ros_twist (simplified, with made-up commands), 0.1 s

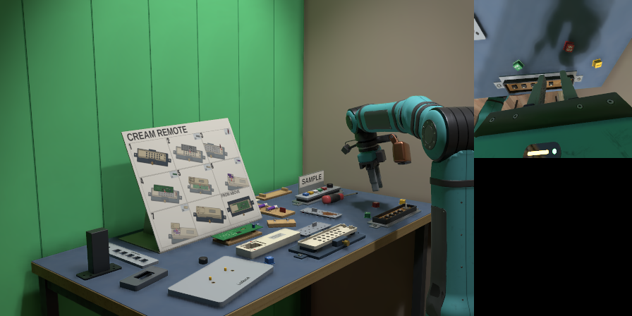R 430 -445 85, -23 -9 -97, 10 -99 7, 28. Camera -244 1280 514, 57 -80 -18, -82 -58 -1

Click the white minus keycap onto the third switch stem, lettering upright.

twist: {linear: {x: 0.186, y: 0.066, z: 0.043}, angular: {x: -0.17, y: -0.48, z: 0.48}}
gripper: {position: 0.028}
